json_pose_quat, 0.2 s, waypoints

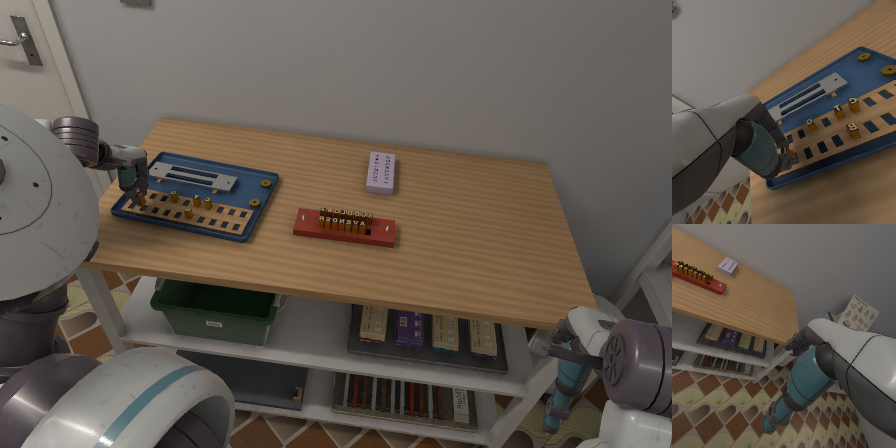R 469 -596 237, 0 0 -100, 100 0 0, 119, tips 21 -13 152, 30 130 154, 6 130 155. L 623 361 63, 1 -1 -100, -95 -32 0, 1, tips 21 -42 153, 24 -72 155, 9 -54 82. Base. Camera 20 -418 831, 67 27 -69, 43 -90 6
{"right": {"position": [0.469, -0.596, 0.237], "rotation": [0.000, -0.707, -0.707, 0.000], "gripper": 0.119, "thumb": [0.021, -0.013, 0.152], "index": [0.030, 0.130, 0.154], "middle": [0.006, 0.130, 0.155]}, "left": {"position": [0.623, 0.361, 0.063], "rotation": [0.001, 0.813, -0.583, 0.004], "gripper": 0.001, "thumb": [0.021, -0.042, 0.153], "index": [0.024, -0.072, 0.155], "middle": [0.009, -0.054, 0.082]}, "base": [0.000, 0.000, 0.000]}

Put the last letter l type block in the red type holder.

{"left": {"position": [0.624, 0.359, 0.085], "rotation": [0.001, 0.813, -0.583, 0.003], "gripper": 0.000, "thumb": [0.023, -0.059, 0.148], "index": [0.027, -0.055, 0.148], "middle": [0.009, -0.054, 0.080]}}
